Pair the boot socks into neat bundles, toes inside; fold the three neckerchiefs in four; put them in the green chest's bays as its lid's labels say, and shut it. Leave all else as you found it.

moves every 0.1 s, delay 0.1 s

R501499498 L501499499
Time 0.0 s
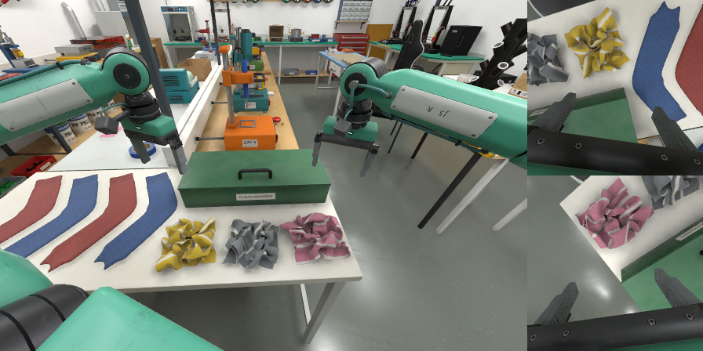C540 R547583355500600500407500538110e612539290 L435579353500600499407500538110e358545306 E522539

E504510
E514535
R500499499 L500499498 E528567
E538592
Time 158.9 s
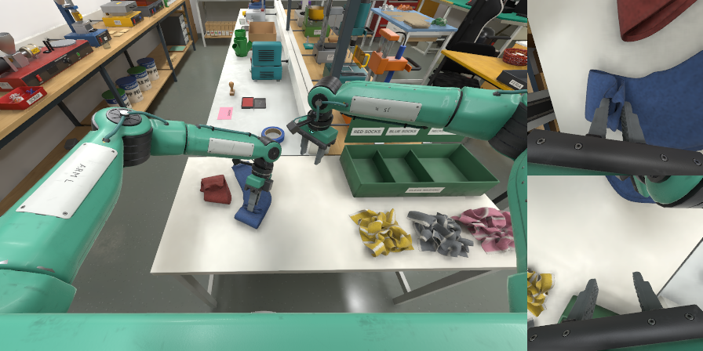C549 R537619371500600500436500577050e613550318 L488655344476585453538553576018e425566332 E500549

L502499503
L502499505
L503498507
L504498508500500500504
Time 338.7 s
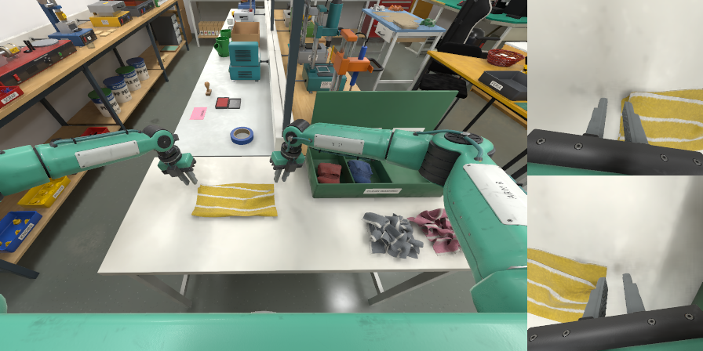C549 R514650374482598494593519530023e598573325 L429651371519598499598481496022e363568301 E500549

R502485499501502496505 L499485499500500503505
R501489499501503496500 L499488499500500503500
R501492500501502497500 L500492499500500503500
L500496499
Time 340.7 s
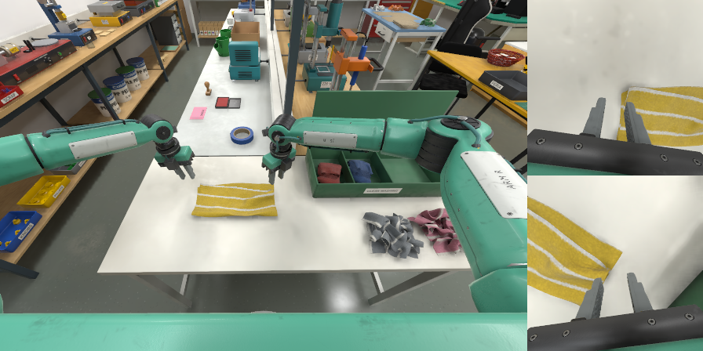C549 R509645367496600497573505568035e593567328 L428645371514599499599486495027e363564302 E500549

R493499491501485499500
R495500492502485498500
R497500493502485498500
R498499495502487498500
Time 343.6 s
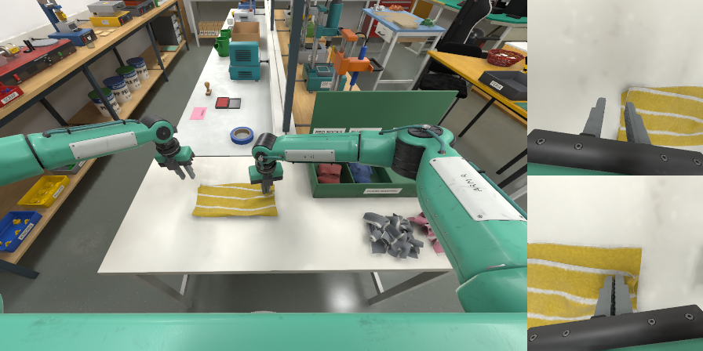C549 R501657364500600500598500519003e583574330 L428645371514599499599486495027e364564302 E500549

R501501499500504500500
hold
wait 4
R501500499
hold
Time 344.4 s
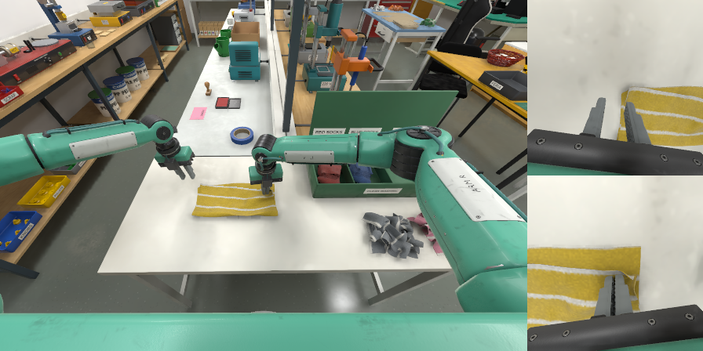C549 R501658364501600500599499514003e583575330 L428645371514599499599486495027e364564302 E500549

R501501499
hold
R501500499
R501500499
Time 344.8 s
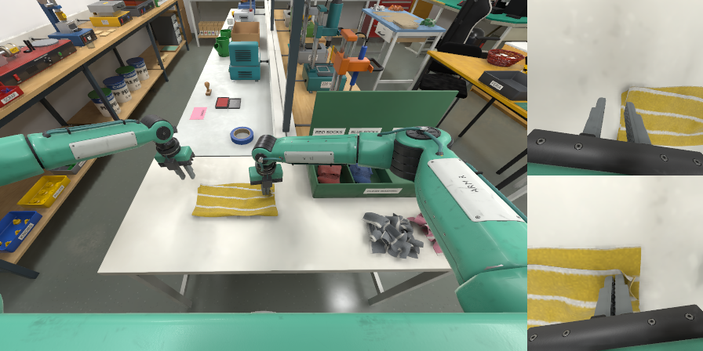C549 R501659364501600500599499514003e583575330 L428645371514599499599486495027e364564302 E500549

hold
R501500499
R501501499
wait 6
R501500500
hold
R501500501 L501498499
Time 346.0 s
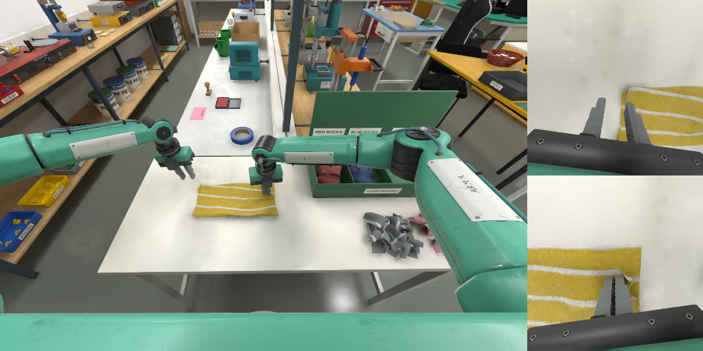C549 R501659364501600500599499514003e583576330 L428645371514599499599486495027e364564302 E500549

R501500502
R501500504500500501500
R501500504
R502500503 L501499499
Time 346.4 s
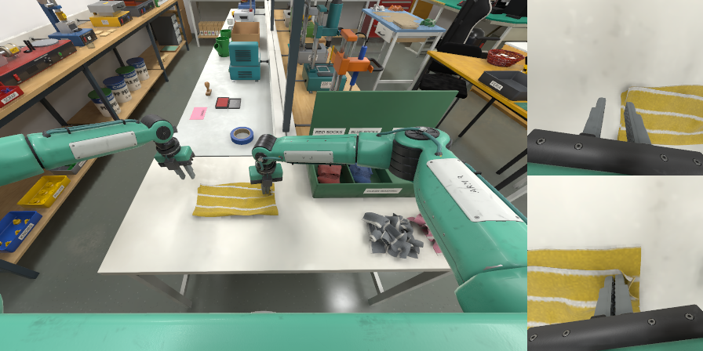C549 R501659365500600500599500514003e582576330 L428645371514599499599486495027e364564302 E500549

R502500503
R501500503
R501500502
R501500501
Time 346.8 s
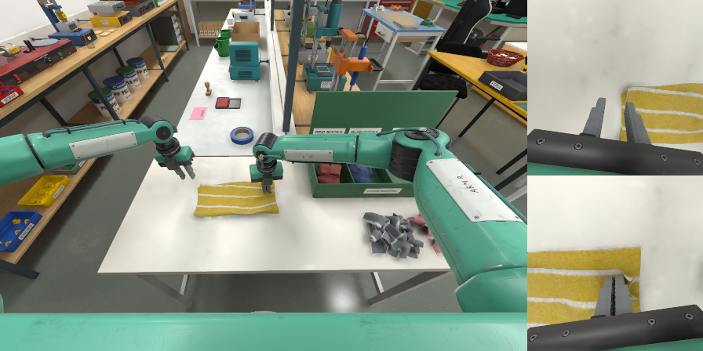C549 R501659367500600500599500514003e582576330 L428645371514599499599486495027e364564302 E500549

hold
hold
hold
R501497499
R500493499
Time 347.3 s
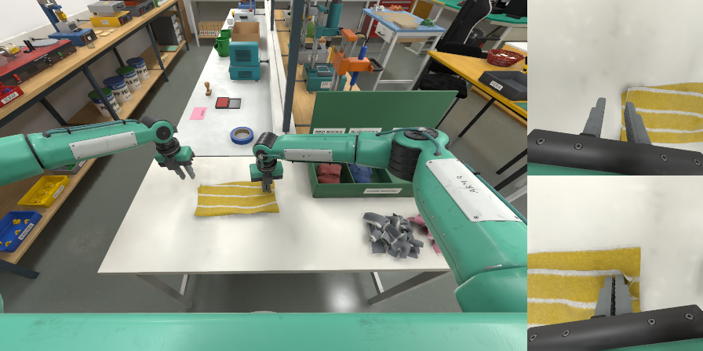C549 R501659368500600500599500514003e582576330 L428645371514599499599486495027e364564302 E500549

R500489499
R499486498
R500486499
R500488499500499500507
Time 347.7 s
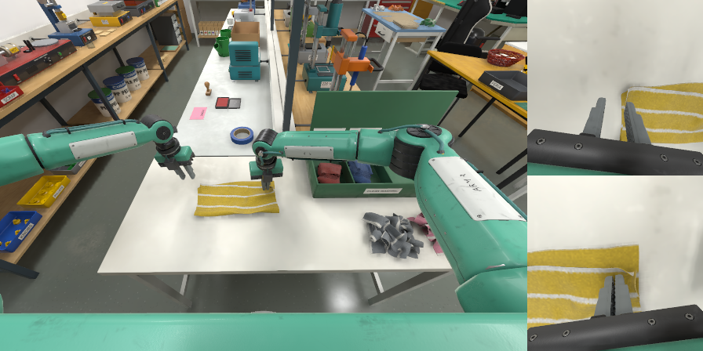C549 R500654367500600500599500514003e582573330 L428645371514599499599486495027e363564302 E500549

R502490499500495500500
R503492499500492500509
R505493500501490500500
R506494500501490500507
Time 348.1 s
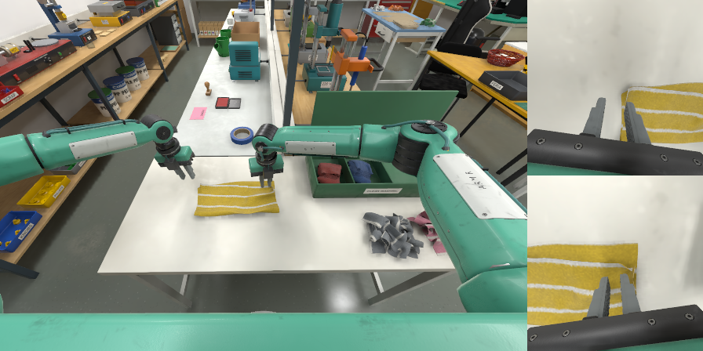C549 R501651368500600500598500521016e583572330 L428645371514599499599486495027e364564302 E500549

R506494500500490500500
R506494500500490500507
R507495501500490500500
R507496501500490500506
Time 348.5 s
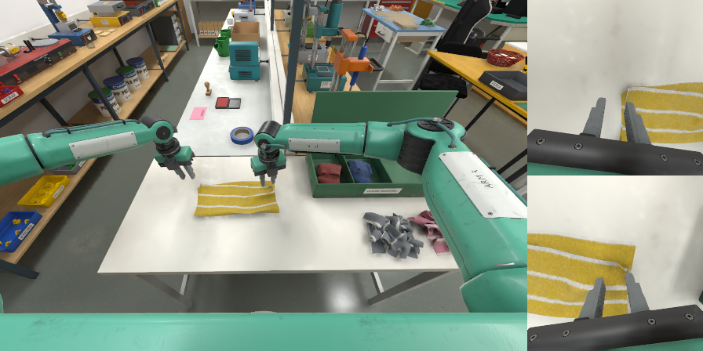C549 R503649368500600501594500535030e585570330 L428645371514599499599486495027e363564302 E500549

R505497500500490500500
R503497499500491500500
R502498499500494500500
hold
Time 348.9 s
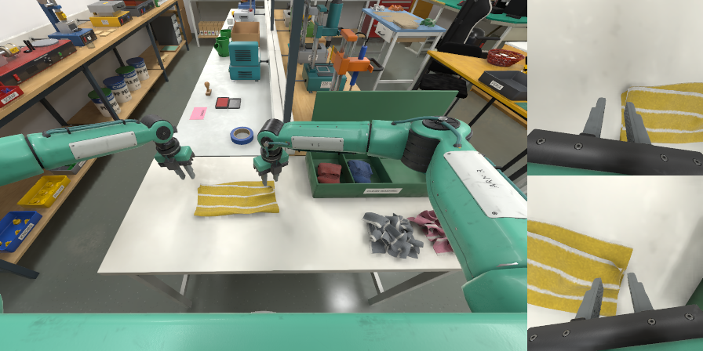C549 R505647369500600500587500550036e587569330 L428645371514599499599486495027e363564302 E500549

hold
R501501498500505500500
R502503498500511500500
R503505498500513501500
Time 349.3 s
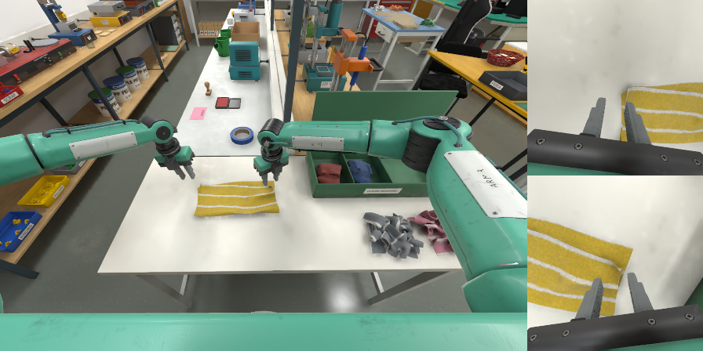C549 R505648369500600500588500548036e587569330 L428645371514599499599486495027e363564302 E500549

R504506498500513501497
R504507497500513500500
R504508497500513500500
R503508498500513500500
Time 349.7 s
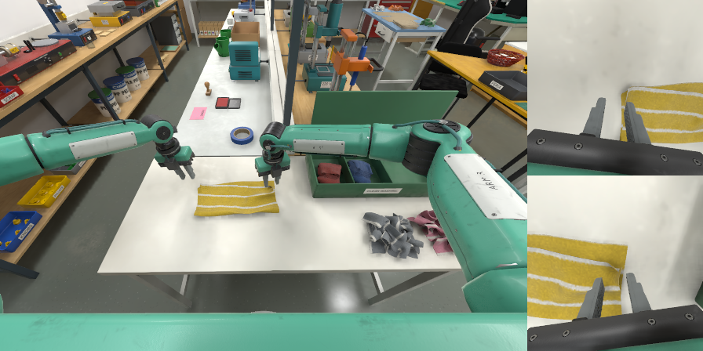C549 R506651368500600500596500528033e588572329 L428645371514599499599486495027e363564302 E500549

R503507498500512500500
R502507499500509500500
R501506499500505500500
R500506499500503500500
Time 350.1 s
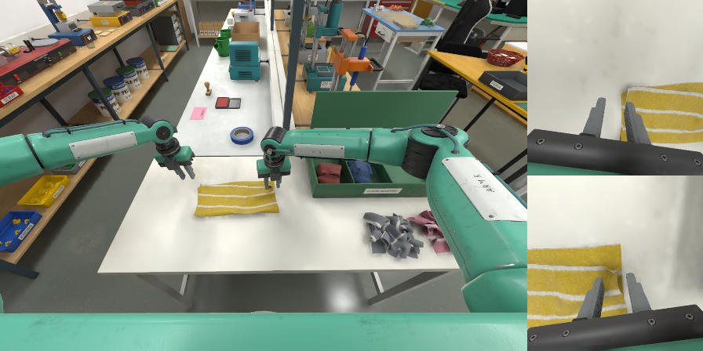C549 R507655368500600500599500512033e588574329 L428645371514599499599486495027e363564302 E500549

R501506499500503500500
R501505499500504500500
R501504499500504500500
R501503499501503500500
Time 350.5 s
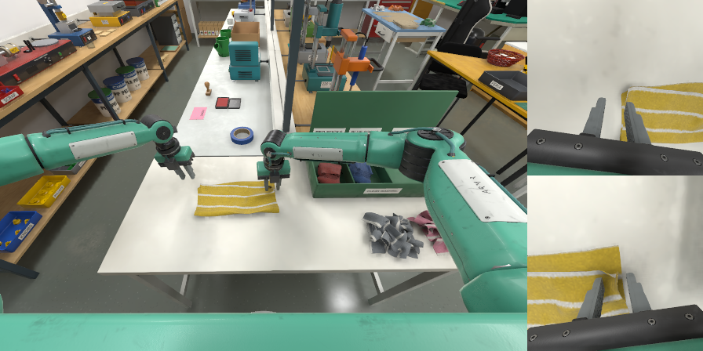C549 R507657368500600500600500508033e588575329 L428645371514599499599486495027e363564302 E500549

R501501499501503500500
R500500499
hold
hold
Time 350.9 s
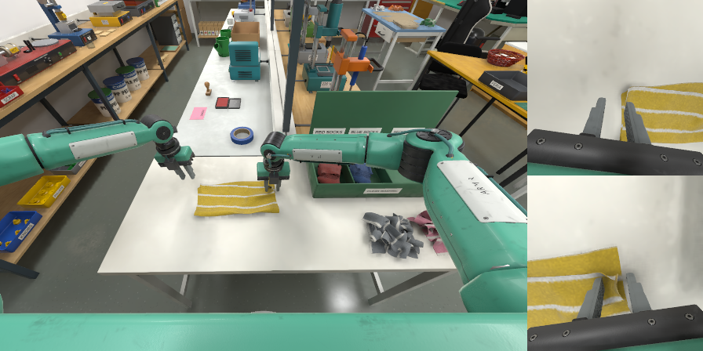C549 R507658368500600500600500504033e587576329 L428645371514599499599486495027e363564302 E500549

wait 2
R501499499500500501495
R500499499500500500490
R499499499500500500500
R499499499500500500496
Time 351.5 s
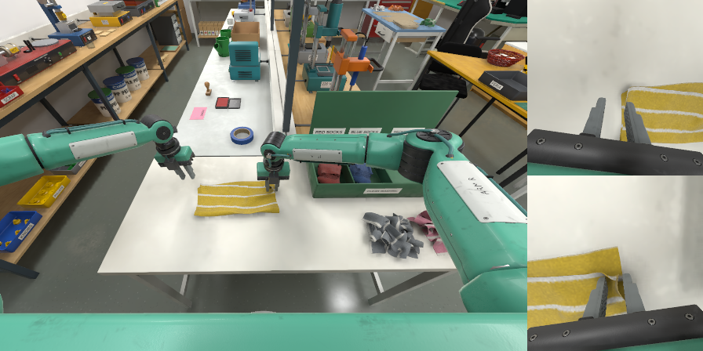C549 R507658368500600500600500504023e587576329 L428645371514599499599486495027e363564302 E500549

R499499499
R499499498500500500494
R499499498
R499499499500500500497
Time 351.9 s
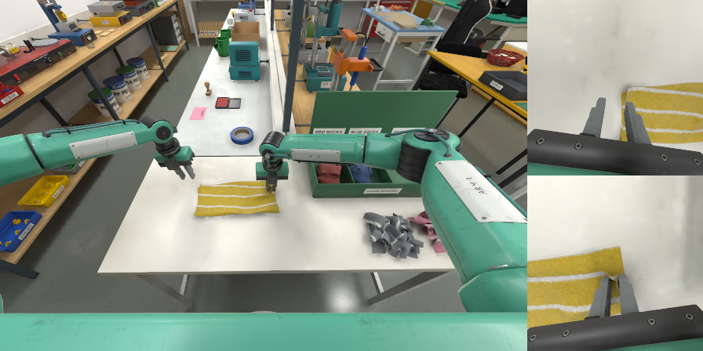C549 R506658367500600500600500504013e586576329 L428645371514599499599486495027e363564302 E500549

R499499499
R499499499500500500497
R499499499
R499499499500500501504
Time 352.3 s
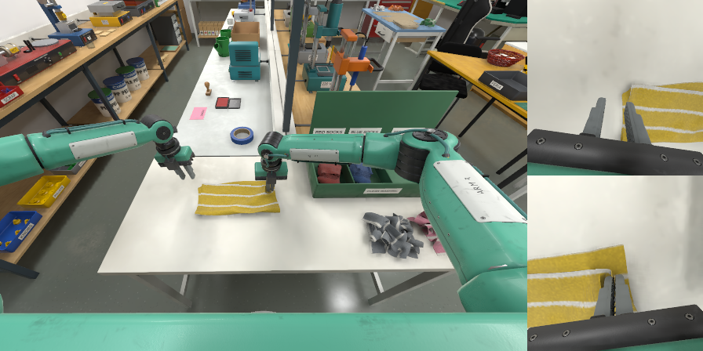C549 R505658367500600500600500504003e586576329 L428645371514599499599486495027e363564302 E500549

hold
hold
R501499499500500500495
hold
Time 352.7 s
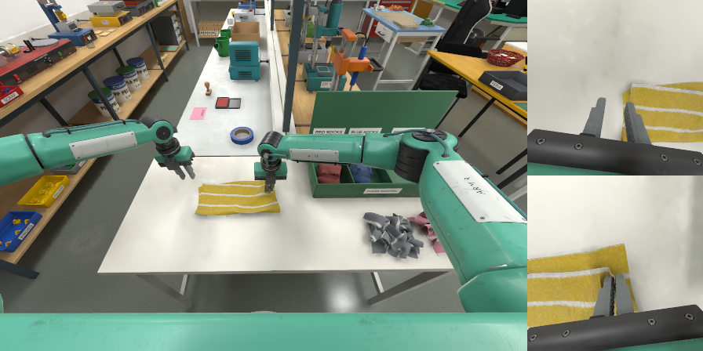C549 R504658368499600500600501504005e586576329 L428645371514599499599486495027e363564302 E500549

hold
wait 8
R500498500
R500496501
R501494501501500499500
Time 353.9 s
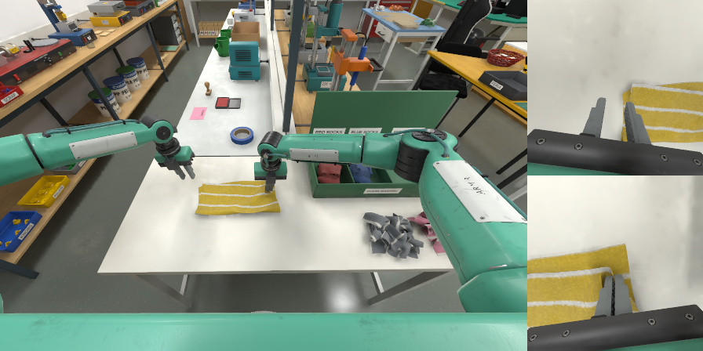C549 R504658368499600500600501504002e585576329 L428645371514599499599486495027e363564302 E500549

R501494501
R501494501
R501495501
hold
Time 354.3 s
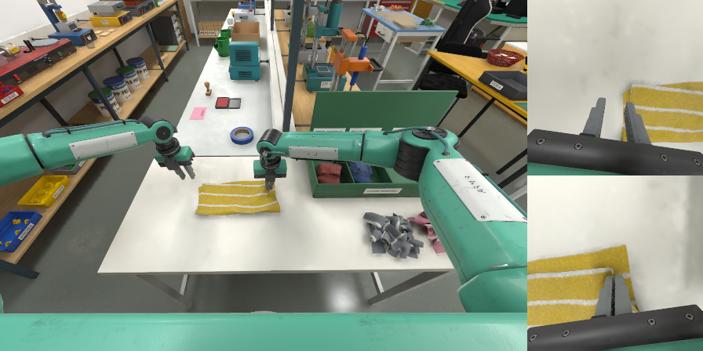C549 R504656369500600501600500504002e585575329 L428645371514599499599486495027e363564302 E500549

R501498500
hold
hold
hold
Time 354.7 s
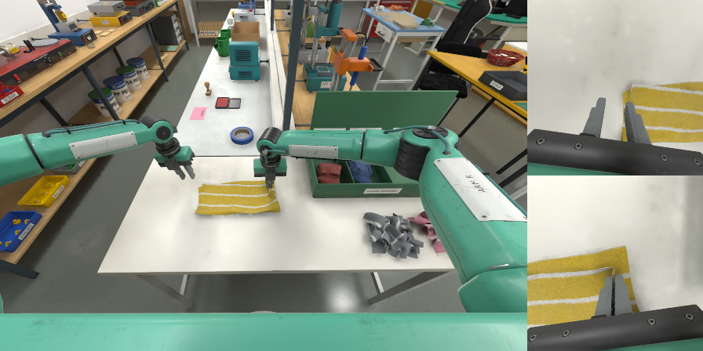C549 R504655369500600500600500504002e585575329 L428645371514599499599486495027e363564302 E500549

hold
R501500499500500502500
R501500500500500505500
R501500502500500506500
R501500503500499506500
R501501504500499506500
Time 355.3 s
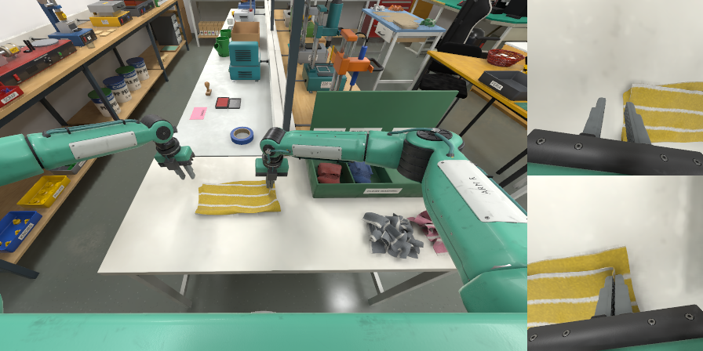C549 R504655370494600500600506504002e588576328 L428645371514599499599486495027e363564302 E500549

R502502504500500506500
R503502504500500506500
R502501503500500506500
R501500502500500506500
